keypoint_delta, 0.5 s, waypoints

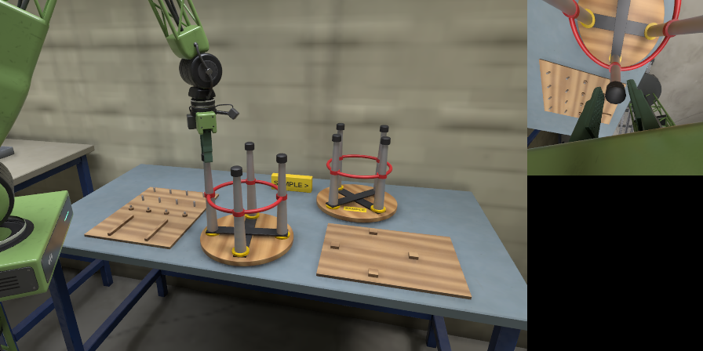R -165 334 965, -1 100 0, 29 0 -96, 38. Base. Camera 584, -1 37 93, 100 2 0

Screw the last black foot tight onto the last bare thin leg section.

R499500500504500487497500514 B500500500
